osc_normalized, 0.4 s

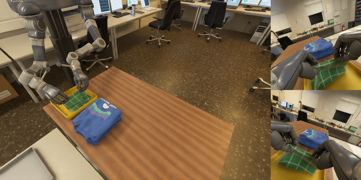R 527 -356 901, 26 39 -88, 96 1 28, 0, tips 16 41 122, 21 57 125, 4 56 125, -13 52 121, -27 54 109. L 525 -260 901, 27 -39 -88, -96 -1 -29, 0, tips 17 -40 123, 21 -55 125, 4 -54 125, -13 -50 122, -28 -51 109. Base. Camera 1228 -529 1514, -46 57 -68, 77 64 1

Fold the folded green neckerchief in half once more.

[-0.063, -0.004, -0.052, 0.001, 0.130, -0.002, 1.00, 0.000, 0.000, 0.000, 0.000, 0.000, 0.000, 0.000, 0.000, 0.000, 0.000, 0.000, 0.000, 0.000, 0.000, 0.000, -0.060, -0.004, -0.052, -0.004, 0.139, 0.002, 0.99, 0.000, 0.000, 0.000, 0.000, 0.000, 0.000, 0.000, 0.000, 0.000, 0.000, 0.000, 0.000, 0.000, 0.000, 0.000, 0.000, 0.000, 0.000]
